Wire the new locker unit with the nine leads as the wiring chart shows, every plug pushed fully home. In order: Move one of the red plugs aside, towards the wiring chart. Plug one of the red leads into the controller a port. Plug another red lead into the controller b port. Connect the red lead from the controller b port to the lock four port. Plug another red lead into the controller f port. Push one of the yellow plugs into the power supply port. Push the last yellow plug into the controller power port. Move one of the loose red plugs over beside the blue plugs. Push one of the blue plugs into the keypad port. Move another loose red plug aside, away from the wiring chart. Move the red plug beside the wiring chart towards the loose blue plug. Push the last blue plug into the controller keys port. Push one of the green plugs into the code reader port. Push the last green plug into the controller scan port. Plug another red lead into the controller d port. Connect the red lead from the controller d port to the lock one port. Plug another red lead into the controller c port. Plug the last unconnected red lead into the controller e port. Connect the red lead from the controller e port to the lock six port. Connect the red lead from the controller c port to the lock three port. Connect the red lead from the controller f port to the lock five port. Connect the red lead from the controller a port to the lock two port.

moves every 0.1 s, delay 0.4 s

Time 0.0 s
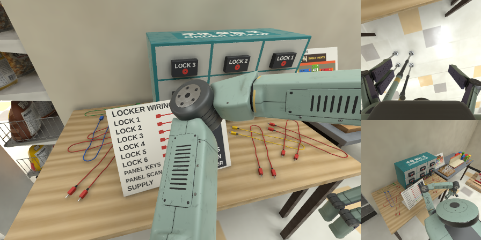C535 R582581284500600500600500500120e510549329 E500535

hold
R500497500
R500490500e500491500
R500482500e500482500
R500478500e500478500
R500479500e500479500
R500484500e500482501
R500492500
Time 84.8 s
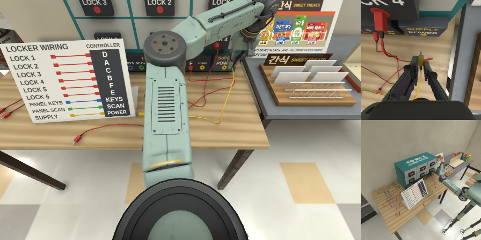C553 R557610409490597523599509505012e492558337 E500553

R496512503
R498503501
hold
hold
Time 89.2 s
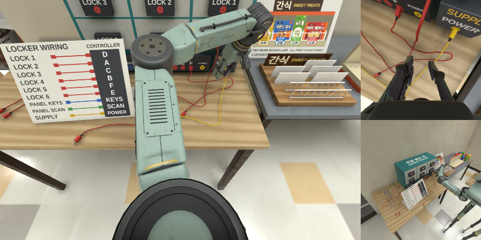C553 R543616397478596518590513542036e484560336 E500553

R444503479501478498500e454499474
R443503481501479499500e456500471
R443504483501481499500e459500469
R443504485501482499500e462502468
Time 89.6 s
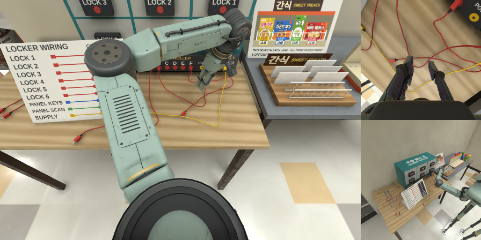C553 R522616383476596512569508572036e463559329 E500553

R441503485501482499500e463502465
R443504485501483499500e468501465
R444506485502483500500
R450508486502485500500
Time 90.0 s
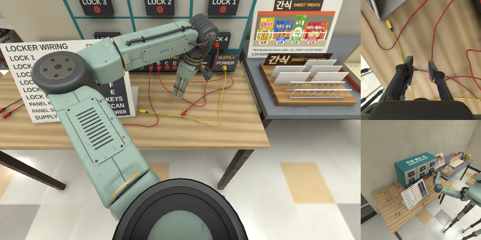C553 R498618374476597508545504589036e443559316 E500553

R459511489501487500500
R473514493500491500500
R486514497500496500500
R494509499
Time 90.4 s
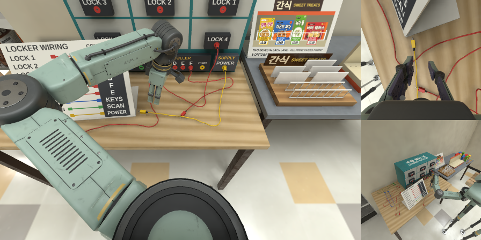C553 R471620367476597504518500598036e426561297 E500553

R498504499e500497499
R500500500500500501500e501497501
Re501498501
hold
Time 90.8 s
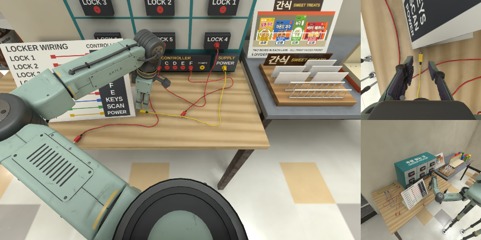C553 R463625365476597502510500599036e422564292 E500553

hold
R501513499500502499485
R501525500500503499500
R501527500500502499500
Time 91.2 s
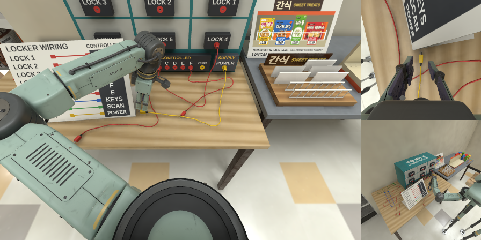C553 R463626365475597502510500599036e423563292 E500553

R501522500
R500512500
R500503500500500500479
hold
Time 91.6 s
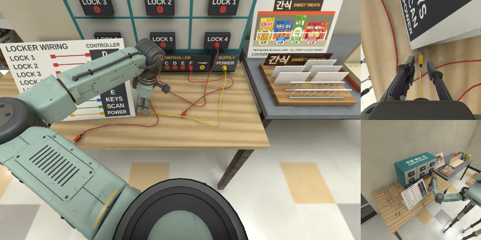C553 R463632365476597503513500599026e422566292 E500553

hold
hold
hold
hold
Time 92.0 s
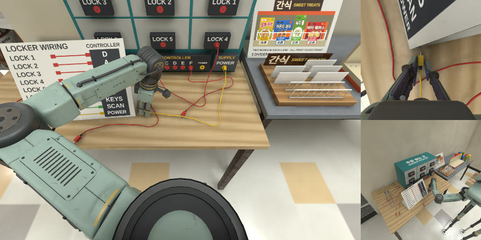C553 R463637365477597503513500599015e422570292 E500553

R500497500500501500500e499495498
R503483499500505499500e499487496
R506466497500510498500
R511452494499517496500
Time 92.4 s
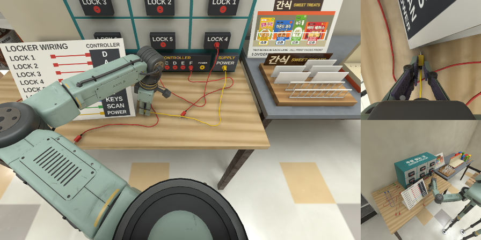C553 R463637365477597503513500599012e422570292 E500553

R517447493498524495500
R522447493499528498500e502477495
R528451494501529500500e505478500
R533453495503530503500e508478504
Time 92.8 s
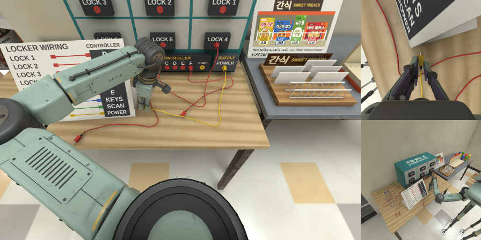C553 R465627364479598505524500597012e421566291 E500553

R537453496506530505500e510479507
R539455497508529505500e510480507
R540457498510528505500e510483507
R542456498513528504500e509485505
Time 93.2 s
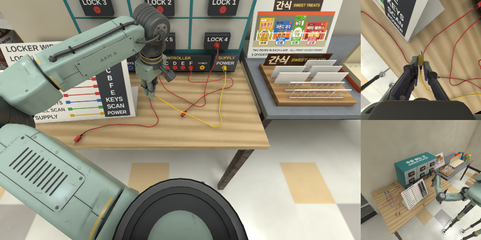C553 R475604361485598514561498579012e422557288 E500553

R542458499514528503500e507490505
R540460499514527502500e506494505
R537464499513524500500e504499505
R528472500510519499500e502502505
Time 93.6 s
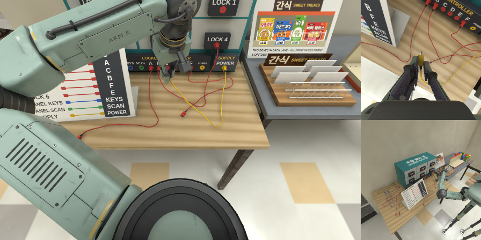C553 R493584360487593533589497545012e426548291 E500553

R518482501507513499500
R509491501504506499500
hold
hold
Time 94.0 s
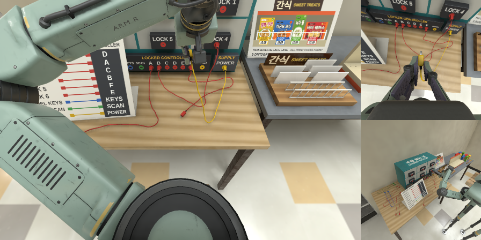C553 R509567359501584554600494507012e429544294 E500553

R500500500500500500500
hold
R501501500
R505511510493500501500
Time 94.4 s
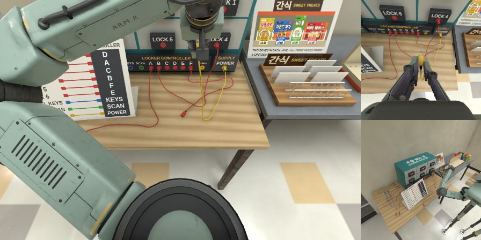C553 R513564360506582557600493499012e429545295 E500553

R510523523484500501500
R515533534478500502500
R517538539477499502500
R516540540479499501500e537513541
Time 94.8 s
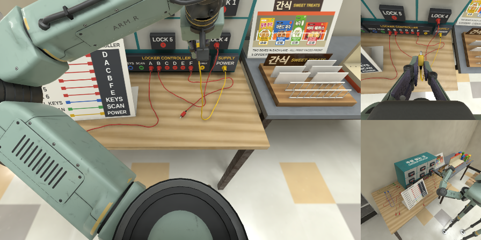C553 R513565360506582557600493499012e430545295 E500553

R512539539484500499500e531515532
R507537539492500496500
R504538541498499493500
R502540544502499491500
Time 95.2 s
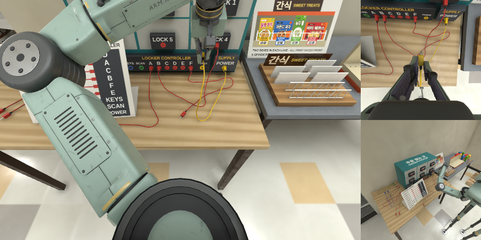C553 R520579375504596527600495501012e442547311 E500553

R502541545503500491500e506532511
R502542546503500491500e510531512
R503541545502499491500e514529512
R504538536502499493500
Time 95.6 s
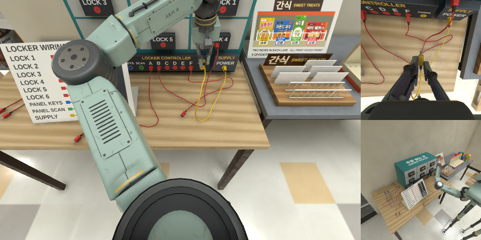C553 R523596393511598515599488503012e452556322 E500553

R505536525502499495500
R506529513
R505524506502500499500
R504514502
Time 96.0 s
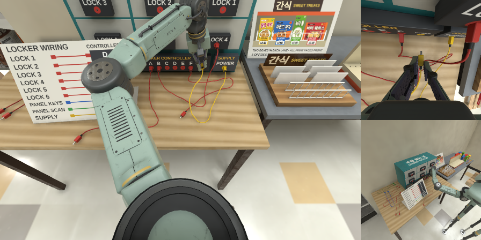C553 R524616413524596517597475503012e459572329 E500553

hold
hold
hold
R500500500
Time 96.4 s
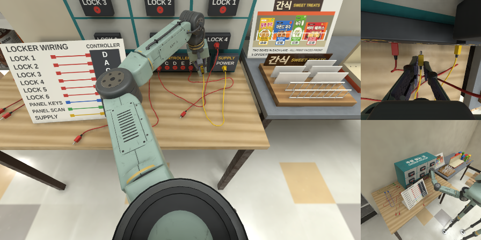C553 R526626417526595519596473502012e461578330 E500553

R500500502
R500500507503499500500
R500500510504498500500
R500500508503498501500
R501500506502499500500
R500500505
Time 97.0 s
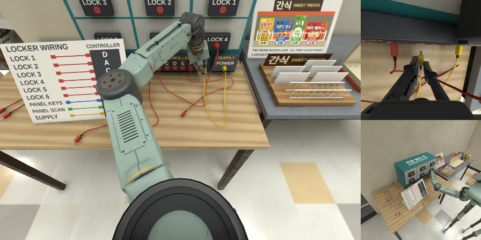C553 R526626417527595519596472502012e461579330 E500553

R500501504
R500501503e501495501
Re501495501
hold
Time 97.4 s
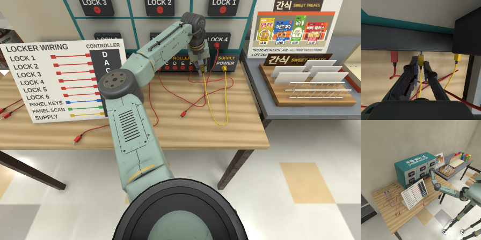C553 R527626421526594524596473503012e462579331 E500553

hold
R500501504
R500501506
R501503509
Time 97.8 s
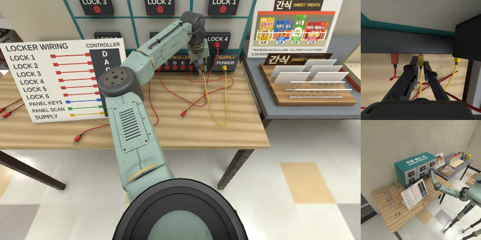C553 R527626421526594524596472503012e463578331 E500553

R501504512502499500500
R501505511504499500500
R501504507506499500500
R500502504503500500500
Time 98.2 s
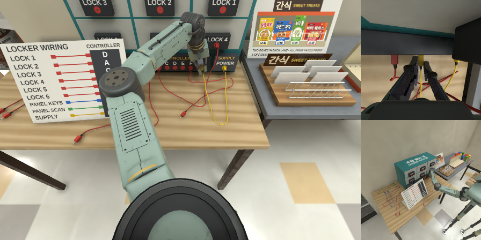C553 R527626422526594523596473503012e463578332 E500553

R500500501499501500500
R500500501498501500500
hold
hold
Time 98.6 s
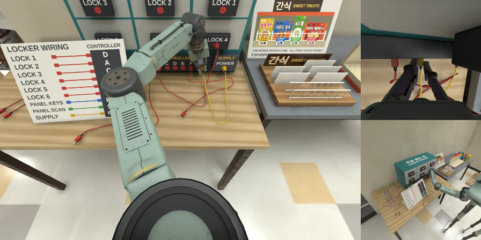C553 R527626424525593526596473503012e463579332 E500553

R501500501500500500512
hold
hold
hold
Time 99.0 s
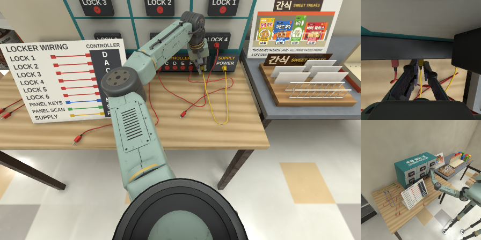C553 R526626423526594524596473503012e464578332 E500553

R499498499
R497490496
R494481492500500500506
R494475488500501501500
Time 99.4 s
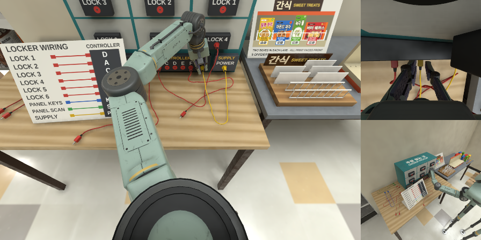C553 R527626423526594524596473503024e464578332 E500553

R494473485500502501500e488484494
R495468478500504502500e484481490
R495462471500507503500e483480489
R496458465500509504500e483476487
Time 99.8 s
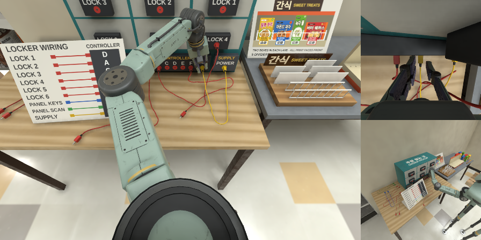C553 R525622421526594524596473502025e462576331 E500553

R497458464500509504500
R498457462501509504500
R499459462501510504500
R500459461500510505500e491476487
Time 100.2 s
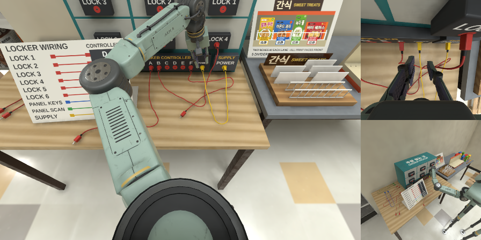C553 R523608412524594523597476496030e455569327 E500553

R501459460500510504500e493476488
R502461460500511504500e494478488
R502463461500511504500e495479488
R503467463500511504500e498481490
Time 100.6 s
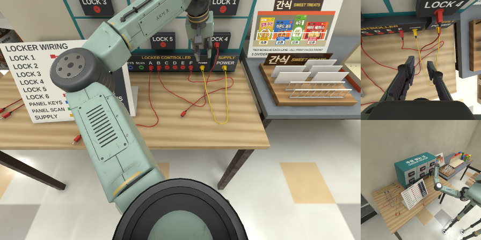C553 R522589396521595523597482483030e449559321 E500553

R504472466500511504500
R505482476500511504500
R504491486500509503500
R503497492
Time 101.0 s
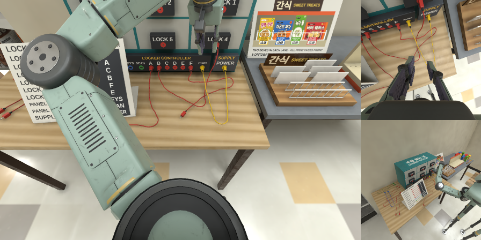C553 R523573379518596521594489468030e446549315 E500553

hold
hold
hold
B500501500
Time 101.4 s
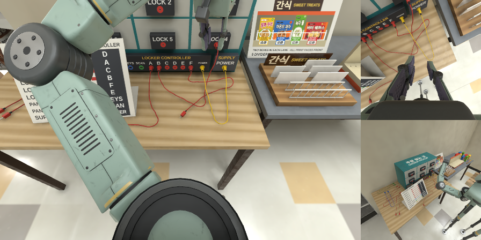C553 R524564368516597519589495454030e446544313 E500553

B501503500
B502505500
R500500501 B503507500
B504510500
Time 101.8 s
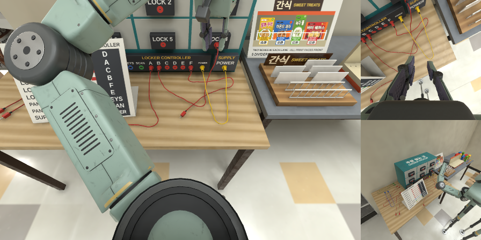C553 R525564367516597519588495453030e446544313 E500553

B505513500
B506516500
B508518500
B508520501
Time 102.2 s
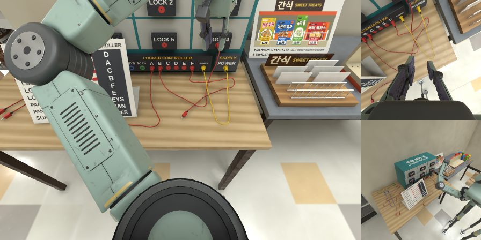C553 R525564367516597519588495453030e446544313 E500553

R500500500 B509523501
B510525500
B511527500
B512529500
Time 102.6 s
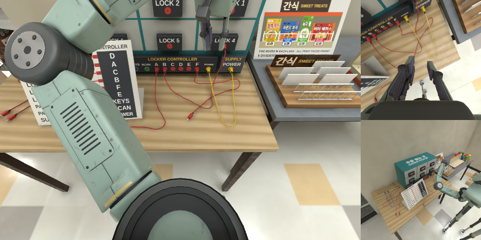C553 R525564367516597519588495453030e446544313 E500553

B513531500
B513533501
B513535501
B514536500
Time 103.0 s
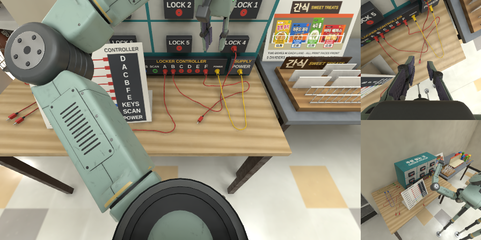C553 R525564367516597519588495453030e446544313 E500553

B515538500
B516540501
B517541501
B518543500
